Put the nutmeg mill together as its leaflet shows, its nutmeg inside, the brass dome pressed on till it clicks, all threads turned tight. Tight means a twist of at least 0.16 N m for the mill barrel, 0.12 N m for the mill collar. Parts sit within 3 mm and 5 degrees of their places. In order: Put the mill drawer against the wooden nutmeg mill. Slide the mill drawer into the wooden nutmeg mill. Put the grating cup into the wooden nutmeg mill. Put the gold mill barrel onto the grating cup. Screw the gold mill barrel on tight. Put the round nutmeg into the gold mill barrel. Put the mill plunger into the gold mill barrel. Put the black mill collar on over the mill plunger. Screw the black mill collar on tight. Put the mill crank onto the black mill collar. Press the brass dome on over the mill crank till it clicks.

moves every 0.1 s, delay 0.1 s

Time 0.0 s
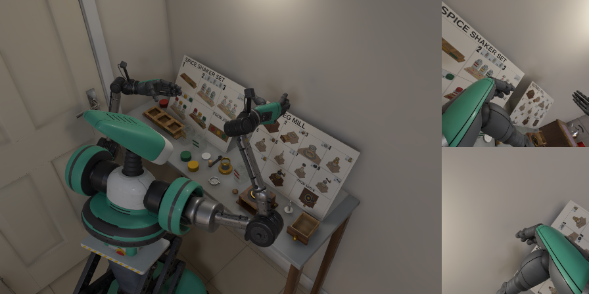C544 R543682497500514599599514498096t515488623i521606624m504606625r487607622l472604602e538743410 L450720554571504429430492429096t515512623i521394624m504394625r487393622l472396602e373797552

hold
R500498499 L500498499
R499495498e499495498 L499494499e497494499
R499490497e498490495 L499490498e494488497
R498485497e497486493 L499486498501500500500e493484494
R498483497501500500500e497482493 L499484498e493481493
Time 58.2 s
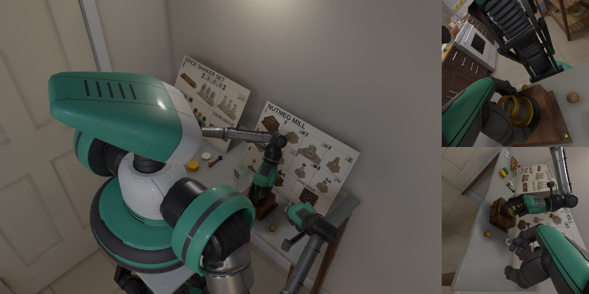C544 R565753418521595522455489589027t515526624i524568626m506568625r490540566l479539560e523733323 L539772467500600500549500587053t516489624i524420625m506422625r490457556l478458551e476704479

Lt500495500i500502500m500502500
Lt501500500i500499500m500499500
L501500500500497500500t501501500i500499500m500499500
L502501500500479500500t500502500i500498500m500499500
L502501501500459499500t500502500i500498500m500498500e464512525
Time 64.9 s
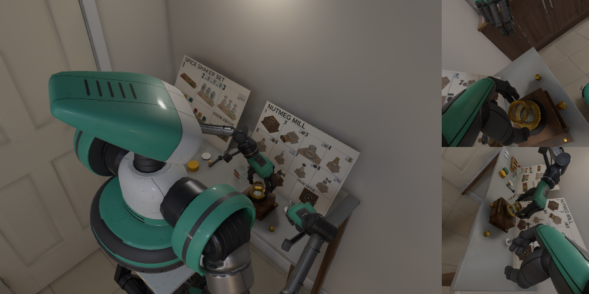C544 R565753418521595522455489589027t515526624i524568626m506568625r490540566l479539560e523733323 L540762468500600501421499562051t515487625i523421626m507421626r490460566l479461559e440709497

L484478508504470498500t500497500i500504500m500503500
L479488510504469497500t500501500
L478497511504469497500t500494499i500505499m500503499r500499498l501500499
L479502511504468498500t500498500i500501500m500500499r500499500l501500500
L481507511505468500500m500499500
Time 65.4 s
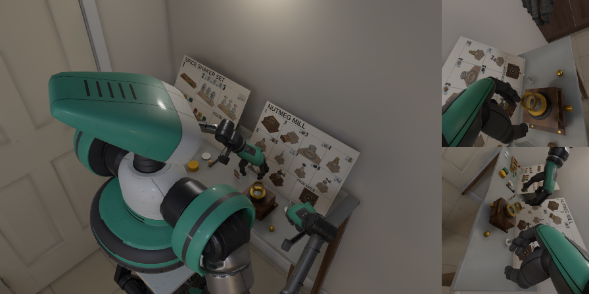C544 R565753418521595522455489589027t515526624i524568626m506568625r490540566l479539560e524733323 L531752473500600509401499514038t515481624i523428625m506428625r490460566l479461560e427706500

L483510510506468503500
L484513509507469505500
L485517509507469506500
L488522507508471505500e519516488
L492525505509473504500e522516486
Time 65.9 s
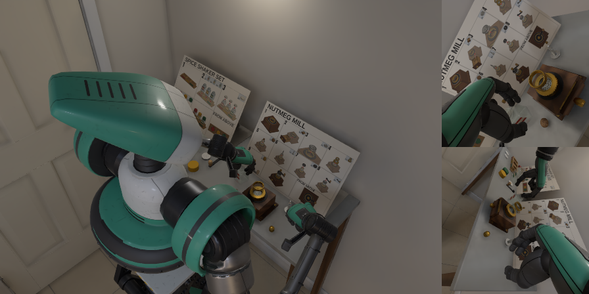C544 R565753418521595522455489589027t515526624i524568626m506568625r490540566l479539560e524733323 L522758479488598517410497457037t515479625i523428626m506427625r490459566l479461560e427713496

L495524502507478503500
L498521500505485502500
L499514499504492501500
L500506499502497501500
L500501500
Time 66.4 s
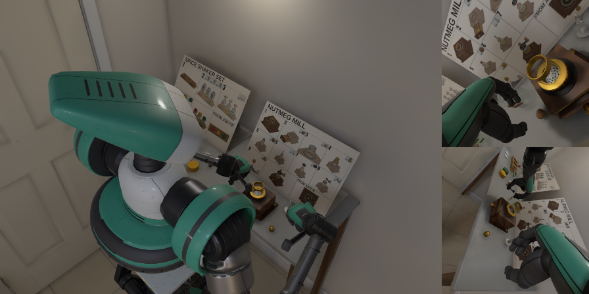C544 R565753418521595522455489589027t515526624i524568626m506568625r490540566l479539560e523733323 L519768481478595521429500429037t515479625i523428626m506427625r490459566l479461560e434719490

hold
hold
L499506500
L499515500
L499523500
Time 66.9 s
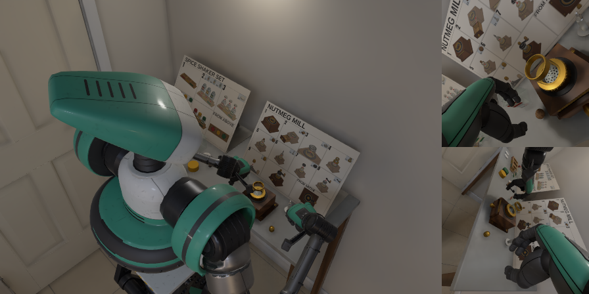C544 R565753418521595522455489589027t515526624i524568626m506568625r490540566l479539560e523733323 L519769481478595522430500428037t515479625i523428626m506427625r490459566l479461560e435720489

L499527500
L499527500
L500525500
L500521500e501503497
L500515500
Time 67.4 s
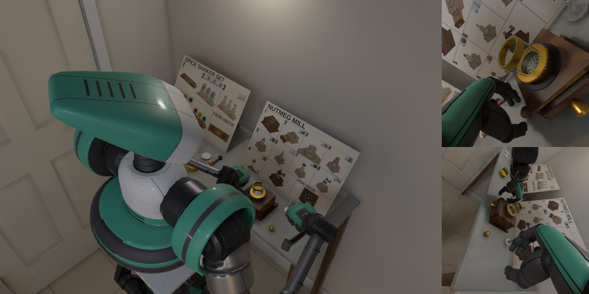C544 R565753418521595522455489589027t515526624i524568626m506568625r490540566l479539560e523733323 L519783481477595522430500428037t515479625i523428626m506427625r490459566l479461560e434723486

L500508500
hold
Li501499500
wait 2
Li501499500
L500499501t500498500i501500500m500501500
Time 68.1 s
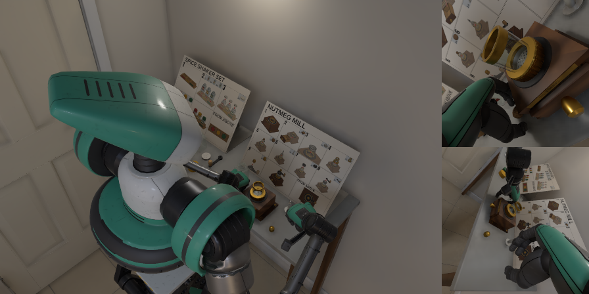C544 R565753418521595522455489589027t515526624i524568626m506568625r490540566l479539560e523733323 L519787481478595522430500428037t515480625i523428625m506427625r490459566l479461560e434724486

Lt500493500i500506500m500507500
Lt500487500i500512500m500512500
Lt500488500i500512500m500512500
Lt500498500i500501500m500501500
Lt500495498i499501499m500502499r500500498l500500499
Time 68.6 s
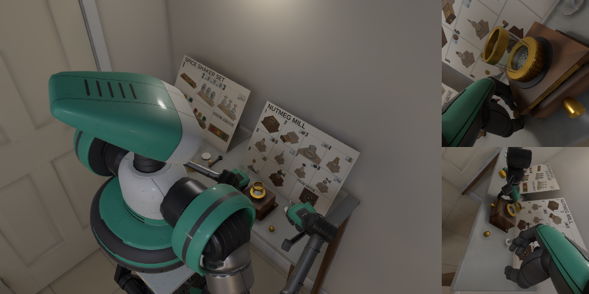C544 R565753418521595522455489589027t515526624i524568626m506568625r490540566l479539560e523733323 L519786481478595522430500428017t515469625i524438626m507437626r490459566l479461560e434724486

Lt501489496i499503498m499504497r500500497l500500497
Lt501487496i499506498m499506497
Lt501490497m500506498r500500497l501500497
Li499506499m500506498r500500497l501499497
L500499500
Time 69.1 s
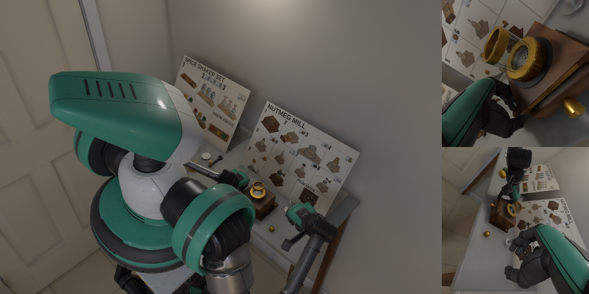C544 R565753418521595522455489589027t515526624i524568626m506568625r490540566l479539560e523733323 L519786481477595522430500428015t515467624i524438625m506437625r490460563l479461556e434724486

L500492500500501500500r500500497l500500498
L501483499499503500500t500493498i500504499m500504499l500500498
L505468496498509499500t500494498i500503499r500499497l500500498
L509454493497517499500r500499497l500499498
L513447490497525499500t500493498e494476521
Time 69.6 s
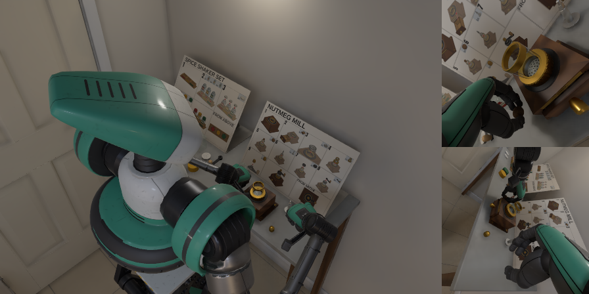C544 R565753418521595522455489589027t515526624i524568626m506568625r490540566l479539560e523733323 L520777480480596522424499435015t515468624i524438625m506437625r490459559l479460553e433722488

L515446488496530499500t500491498i499504499r500499498l500499499e495473522
L517448487497532498500t501490498m500505498l500499499e496474520
L517450487498533498500t501489497i499505498r500499499
L517452487499533499500r500499499
L519453487500533499500t501488496i499506498m499507497
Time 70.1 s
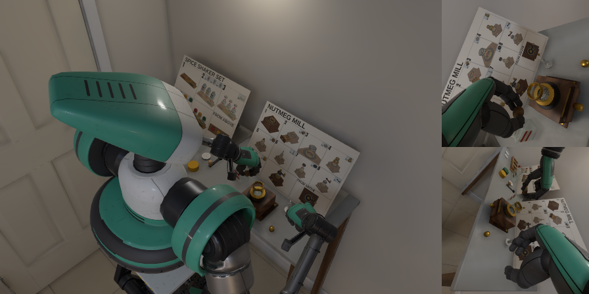C544 R565753418521595522455489589027t515526624i524568626m506568625r490540566l479539560e523733323 L528752474495597525402500480015t515468624i524438625m506437625r490458556l478459551e431709498

L520466485501533499500t501488497
L521484485502533499500
L515511489502530499500
L506536495503526499500
L500542500502519499500
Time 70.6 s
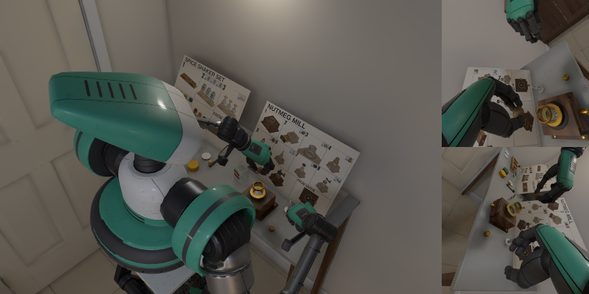C544 R566753418521595522455489589027t515526624i524568626m506568625r490540566l479539560e524733323 L538742467513596526410500543015t515467624i524438625m506437625r490457556l478458551e435701502

L498533500501512500500
L499518500501506500500
L500507499
hold
L500501500
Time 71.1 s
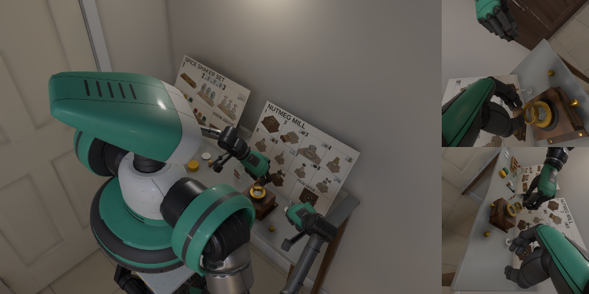C544 R565753418521595522455489589027t515526624i524568626m506568625r490540566l479539560e524733323 L538753467517595526417500556015t515467624i524438625m506437625r490457556l478458551e433704501

hold
L499504501
L498509501
L498511500
L499510500t501489497m500506498
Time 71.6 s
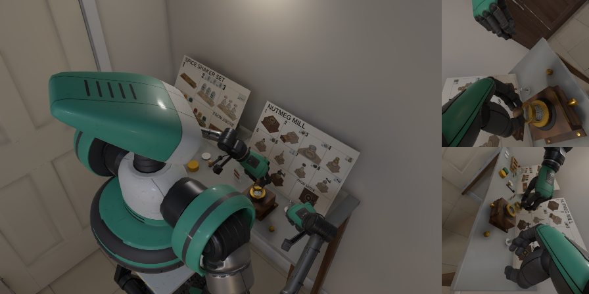C544 R565753418521595522455489589027t515526624i524568626m506568625r490540566l479539560e524733323 L538756467517595526417500556015t515467624i524438625m506437625r490457556l478458551e432705500

L500506500t500495498i500503499m500503499
Lt500501500i500499500m500499500
Lt500501500
Lt500501500i500497500m500498500
Lt500502500i500497500m500498500
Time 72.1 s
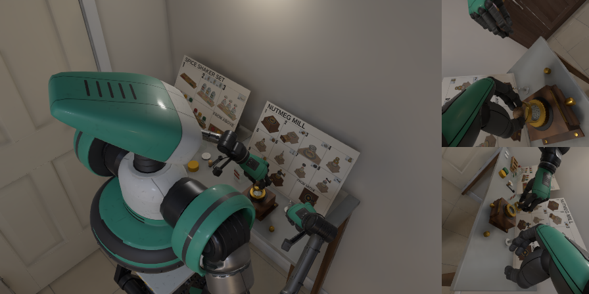C544 R565753418521595522455489589027t515526624i524568626m506568625r490540566l479539560e524733323 L538758467517595526417500556017t515470624i524438625m506436625r490457556l478458551e432706500

Lt500503500i500495500m500496500
Lt500507500i500490501m500494500r500500503l500500503
Li500489501m500496500r500501504l500501503
Li501488501r500502507l501502506
Li501488502r500501504l500501504
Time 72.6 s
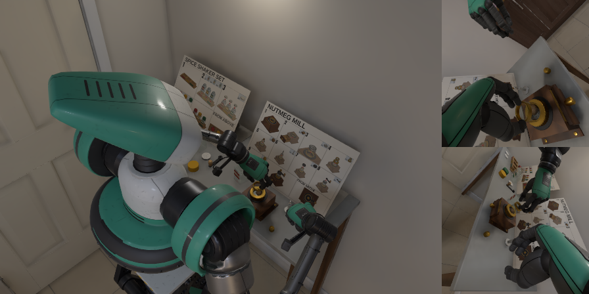C544 R565753418521595522455489589027t515526624i524568626m506568625r490540566l479539560e524733323 L538758468517595526417500556029t514476624i523434624m506430625r490458559l478459554e432706500

Li501488502r499500504l500500503
Li501488502r500500502l500500502
Li501487502m501499500r500500502
Li502487502r500500502e499508495
L502500498i502486502r500500502l501500501e496521487
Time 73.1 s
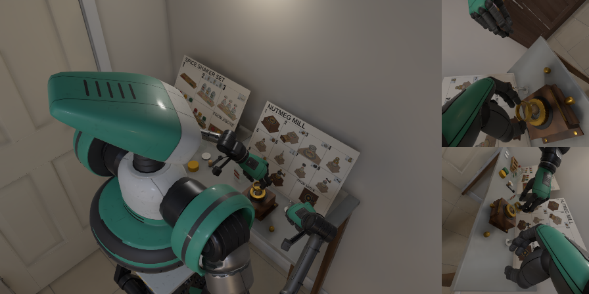C544 R565753418521595522455489589027t515526624i524568626m506568625r490540566l479539560e524733323 L537758468517595526417500556031t514477624i523431625m506430625r490459564l478460558e432706500

Li501499500r500501501e495530481
Li499508499l500501501e495532478
Li499510499l500501501e496531475
L500500500e498530473
Le499529470
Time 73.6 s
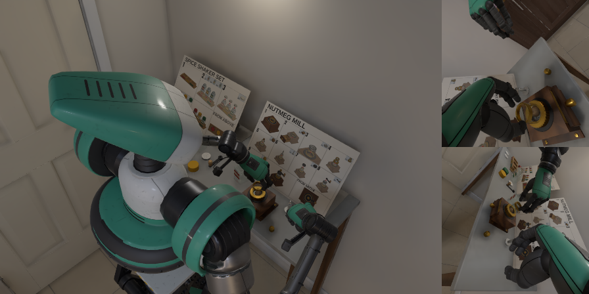C544 R565753418521595522455489589027t515526624i524568626m506568625r490540566l479539560e523733323 L538758467517595525417500556033t514477624i524428625m507429625r490460566l479461560e430720490

Le501529467
Le503527464
Le504522467
hold
hold
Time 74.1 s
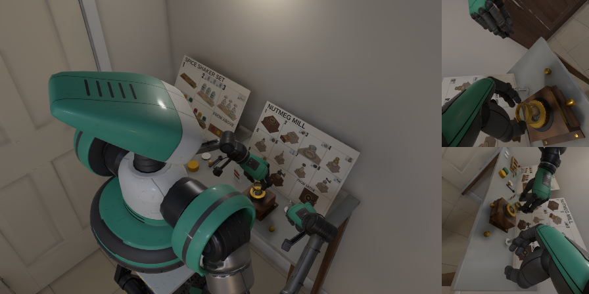C544 R565753418521595522455489589027t515526624i524568626m506568625r490540566l479539560e523733323 L538758467518595525417500556033t514477624i524430625m507429625r490460566l479461560e431734473

hold
hold
R501503512499501501500 L494493503t501506500i500494500m500494500
R501508524499502502500 L485487507499499499500t501512500i500488500m500488500
R501512537501504503500 L470487516496498497500t500514500i500486500m500486500e467498504
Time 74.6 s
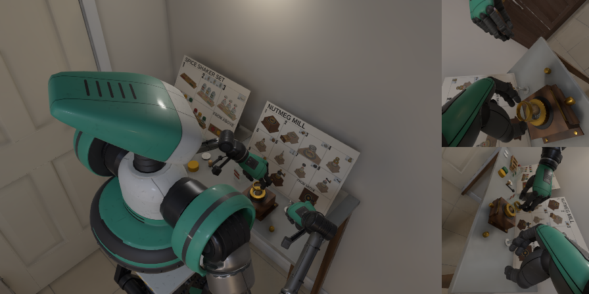C544 R566754421520596521456490589027t515526624i524568626m506568625r490540566l479539560e525733324 L536756468518595526417500556038t515480624i524427625m507426625r490460566l479461560e430734472

R501515547502506503500 L457490525494497494500i500490500e449495502
R502515553499507506500 L449494530493497492500e437489501
R502515554493508509500e516508556 L446496531492496492500e434483498
R503516552488508512500e518503562 L447498530496495497500e441478497
R503516548487507512500 L449500528500494502500e449475497
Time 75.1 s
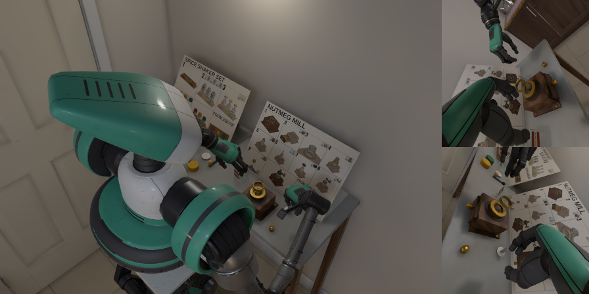C544 R566762447511599513468491594027t515526624i524568626m506568625r490540566l479539560e532738345 L512752481528595517415516550062t515492624i524414625m507414625r490460566l479461560e403730473

R503515537490505509500 L451501527503494504500e455474496
R502512525495503504500 L453503526503494505500e461475494
R500507512 L462504520502496503500
R499501503500500500500 L473505514501498501500
L485504508
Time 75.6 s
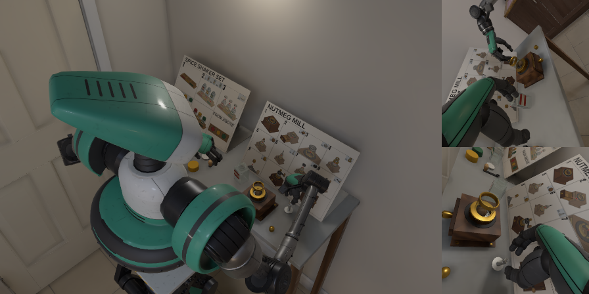C544 R567768461500600500474500597027t515526624i524568626m506568625r490540566l479539560e537736366 L489753494522595522410511543062t515492624i524414625m507414625r490460566l479461560e381717470

R500500500
hold
hold
R501507502
R502514503
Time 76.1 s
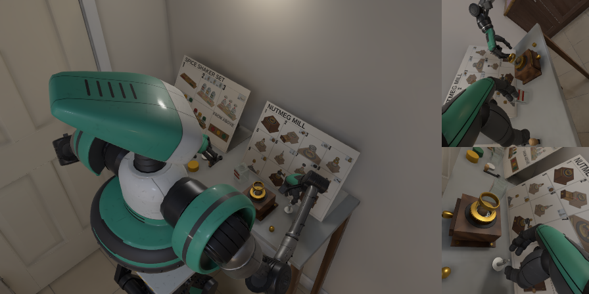C544 R567768461500600500474500596027t515526624i524568626m506568625r490540566l479539560e537736366 L487754496521595522410510542062t515492624i524414625m507414625r490460566l479461560e378715469

R501519503
R501520501
R500517500
R500511500
R500506500
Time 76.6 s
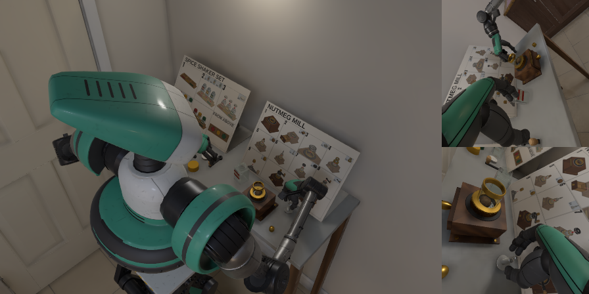C544 R567778462500600500474500596027t515526624i524568626m506568625r490540566l479539560e536737367 L487754495521595522410510542062t515492624i524414625m507414625r490460566l479461560e378715469

hold
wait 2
R500499499
Rt500502501i500497500m500497500
Rt500504501i500495500m500495500
Rt500504500i500495500m500495500
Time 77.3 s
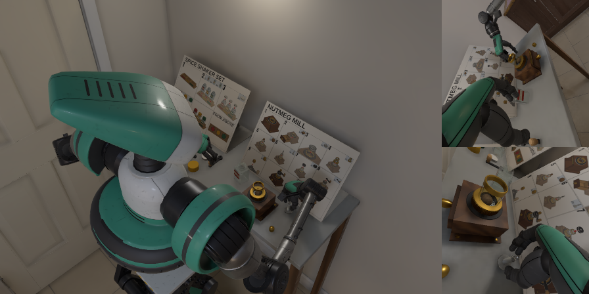C544 R567779462500600500474500596027t515526624i524567626m506568626r490540566l479539560e536737367 L487754495521595522410510542062t515492624i524414625m507414625r490460566l479461560e378715469

Rt500506500i500494500m500494500
Rt500506500i500494500m500494500
Ri500494500m500494500
Rt499505500i500494500m500494500
Rt499506500i500494500m500494500
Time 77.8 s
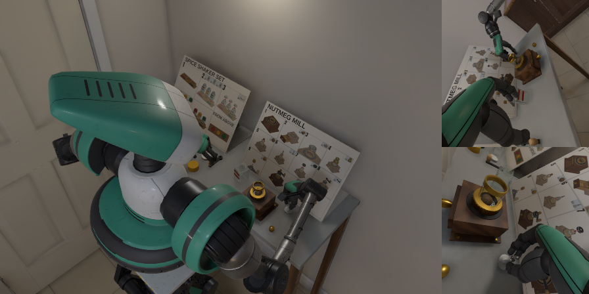C544 R567779462500600500474500596011t516533625i524559626m506559626r490540566l479539560e536737367 L487754495521595522410510542062t515492624i524414625m507414625r490460566l479461560e378715469

Rt500504500i500494500m500499500
Rt500505498i500498499m500497498
Rt501510496i499497498m499495497r500500498l500500498
Rt501514495i498496497m499492496r500500497l501500497
Rt501511496m499494497
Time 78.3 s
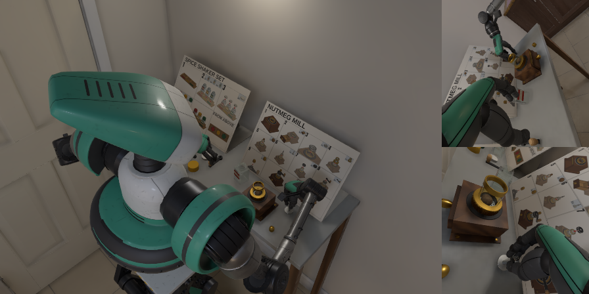C544 R567779462500600500474500596004t515536625i524554626m506556626r490540566l479539560e536737367 L487754495521595522410510542062t515492624i524414625m507414625r490460566l479461560e378715469

Rt501509497m500494497r500500497l501501497
R500498500r500500497
R500491500500501500500t500509497l500500498
R500480500500503500500r500500497l500500498
R499464500500508500500
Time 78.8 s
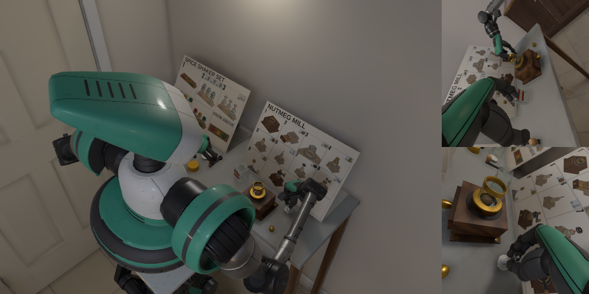C544 R567777462500600500474500597003t516537624i523554625m506556625r490540561l479540555e536737367 L487754495521595522410510542062t515492624i524414625m507414625r490460566l479461560e378715469

R496452501500514500500r500501497l500501498
R486448504500519500500
R475451507500522500500t499511496i499495498m500493497l500501498e495501503
R464458510499523499500t499512496i499494498r499501498l500501498e494501506
R458466513499523499500t500513495m500492496e499499509
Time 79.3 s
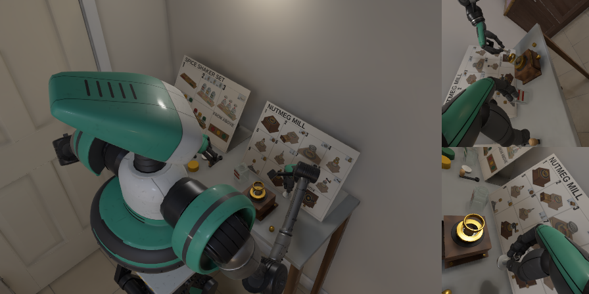C544 R562754463500600501501499600003t516537624i523554625m506556625r490541558l479541553e535737367 L487754495521595522410510542062t515492624i524414625m507414625r490460566l479461560e378715469

R453477514500521500500l500501499e503498510
R454487513500518500500r500502499e503497511
R466500509500513500500m499492496e502498506
R481510506500507500500e499500501
R492510502500503500500e498501499
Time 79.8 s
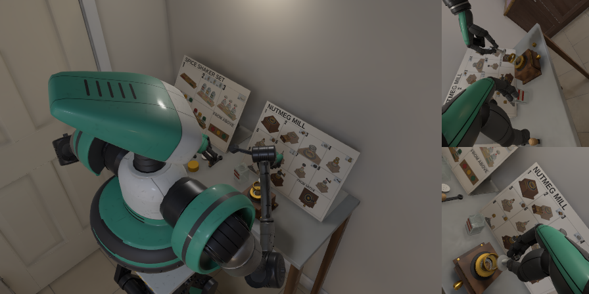C544 R540743469500600500533500594002t516538624i524554625m507556626r490542556l478542551e535737371 L487754495521595522410510542062t515492624i524414625m507414625r490460566l479461560e378715469

hold
hold
R500500500
R500501500
R498504499502500500500t499512496
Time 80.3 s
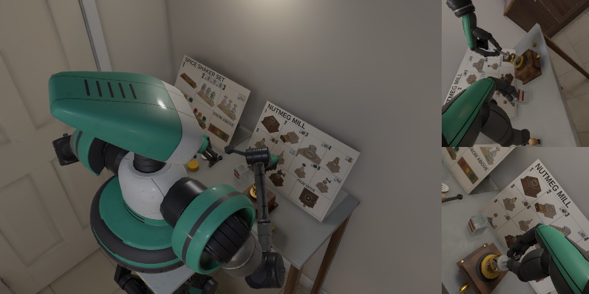C544 R537746469500600500537500593002t516538624i524554625m506556625r490543556l478542551e534737371 L487754495521595522410510542062t515492624i524414625m507414625r490460566l479461560e378715469

R496507498505500499500
R496508498505500498500
R497508498504500498500
R498508499
R499509500
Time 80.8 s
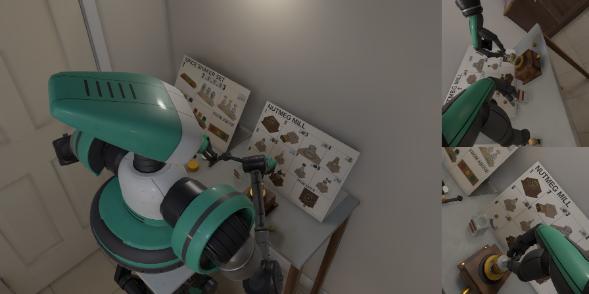C544 R536750469502600507537493592002t516538624i524554625m506556625r490543556l478542551e533738366 L487754495521595522410510542062t515492624i524414625m507414625r490460566l479461560e378715469

R500513500
R499518499
R500514500
R500510500
hold
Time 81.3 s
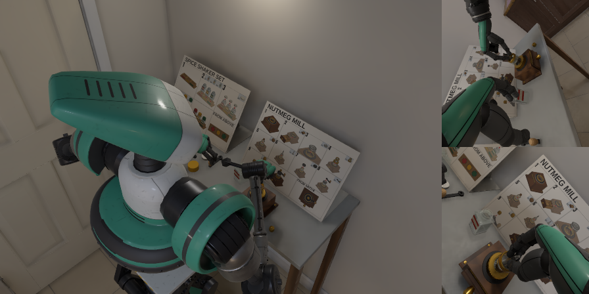C544 R536757469502600507537493592002t515538624i524554625m506556625r490543556l478542551e531739363 L487754496521595522410510542062t515492624i524414625m507414625r490460566l479461560e378715469

R499501499
hold
hold
R500500500t499509497i499496498m500494497 L486500504499496500500
Rt500503499i500499499m500498499 L471500509499491500500
